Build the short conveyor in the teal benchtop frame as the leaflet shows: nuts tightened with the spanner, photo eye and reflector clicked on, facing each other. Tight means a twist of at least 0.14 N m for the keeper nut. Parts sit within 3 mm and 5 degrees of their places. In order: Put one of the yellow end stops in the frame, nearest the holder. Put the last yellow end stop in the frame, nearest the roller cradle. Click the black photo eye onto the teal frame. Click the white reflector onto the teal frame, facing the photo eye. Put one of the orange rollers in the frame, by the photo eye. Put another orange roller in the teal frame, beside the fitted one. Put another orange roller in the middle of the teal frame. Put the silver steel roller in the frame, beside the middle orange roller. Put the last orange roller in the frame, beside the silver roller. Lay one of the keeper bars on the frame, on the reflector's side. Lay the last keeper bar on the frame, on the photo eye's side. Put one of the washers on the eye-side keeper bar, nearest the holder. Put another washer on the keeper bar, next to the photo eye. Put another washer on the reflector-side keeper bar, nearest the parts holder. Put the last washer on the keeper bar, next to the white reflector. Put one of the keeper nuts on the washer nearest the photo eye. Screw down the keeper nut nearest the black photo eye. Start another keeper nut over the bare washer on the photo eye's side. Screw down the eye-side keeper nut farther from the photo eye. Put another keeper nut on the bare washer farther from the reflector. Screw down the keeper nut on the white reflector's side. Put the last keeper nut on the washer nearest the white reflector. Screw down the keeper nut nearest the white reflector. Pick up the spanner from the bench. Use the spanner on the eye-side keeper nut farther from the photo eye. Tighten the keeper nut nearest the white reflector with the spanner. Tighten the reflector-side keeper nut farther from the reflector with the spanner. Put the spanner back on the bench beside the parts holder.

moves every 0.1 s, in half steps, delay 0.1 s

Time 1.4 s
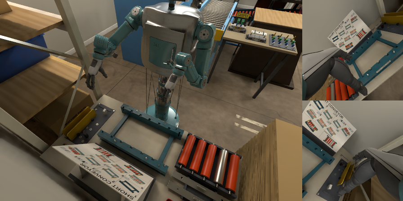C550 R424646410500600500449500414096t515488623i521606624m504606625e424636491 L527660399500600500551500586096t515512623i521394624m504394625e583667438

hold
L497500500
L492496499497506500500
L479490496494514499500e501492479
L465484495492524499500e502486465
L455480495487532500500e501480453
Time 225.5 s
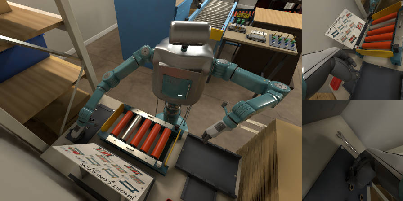C550 R377737366484598511438498421003t517534606i518560607m506544574e431669442 L575674335499600500589501545020t515471625i521436625m504436625e660633379

Rt500498500i500500501
Rt500499499i500499499m500500498
Rm500500497
Rt500502499i500498499m500500497
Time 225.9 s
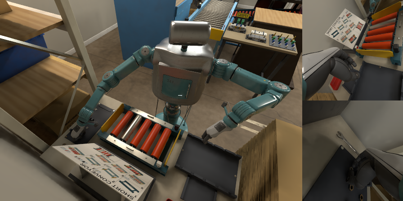C550 R377737366484598511438498421003t517533606i518559607m506544573e431669441 L575674335499600500589501545020t515471625i521436625m504436625e660633379

Ri500498500m500500497
Rm500500497
hold
R501500502
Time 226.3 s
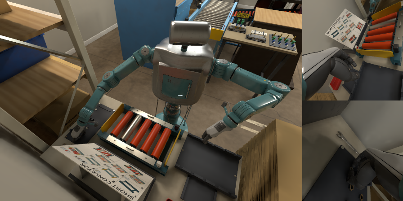C550 R377737366484598511438498421003t517533606i518559607m506544569e431669442 L575674335499600500589501545020t515471625i521436625m504436625e660633379

R501480502e486484511
R504454499e479476519
R516434495i500498500e479474525
R534430488500498500500e482476522
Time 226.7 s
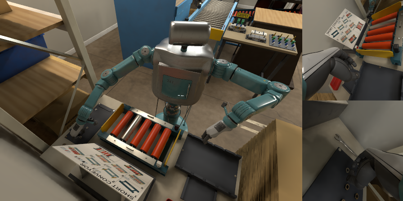C550 R378731366484598511438499421001t517534605i519557607m506544568e429666444 L575674335499600500589501545020t515471625i521436625m504436625e660634379

R540440486t500504501i500497501m500500506
R527470491i500496501
Rt500504501i500496500
Ri500496500
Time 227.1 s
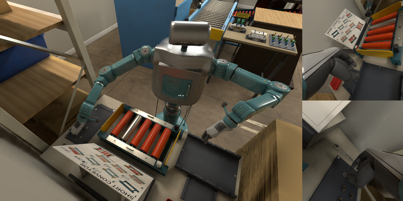C550 R384721364483598511439498421000t517538606i519554608m506543574e426662447 L575674335499600500589501545020t515471625i521436625m504436625e660633379

R500500500t500499500i500502500
R494504502497498497500t500493501i499509500
R481512505494494492500t500490500i498512500
R472520510492492486500i499510500
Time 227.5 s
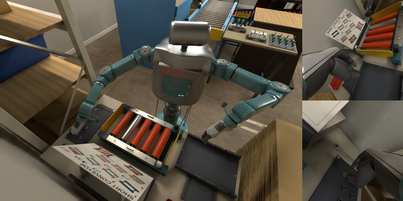C550 R383722364485598510440499420001t517535607i518558608m506544574e426662447 L575674335499600500589501545020t515471625i521436625m504436625e660633379

R472522510492492486500
R478522508492494491500
R485522504495498494500
R494524502
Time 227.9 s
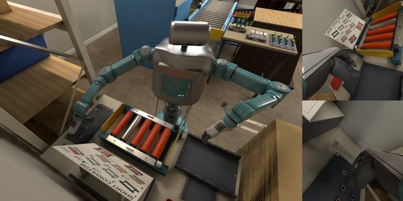C550 R378727365493600504444499417011t517529606i518565608m506544574e426663448 L575674335499600500589501545020t515471625i521436625m504436625e660633379

R498524501
R500518500
hold
hold
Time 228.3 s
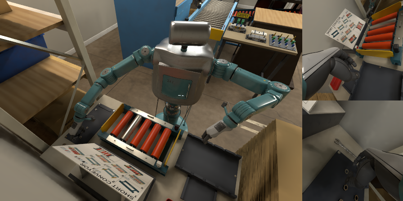C550 R378731366494600503443499418011t517529606i518565608m506544574e427665446 L575674335499600500589501545020t515471625i521436625m504436625e660633379

hold
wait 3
R500512500498498501500
R497526500
R499530498
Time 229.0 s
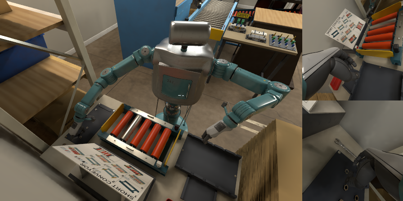C550 R378731366493600503444499417011t517529606i518565608m506544574e428666446 L575674335499600500589501545020t515471625i521436625m504436625e660633379

R500524500
R500518500
R500514500
hold
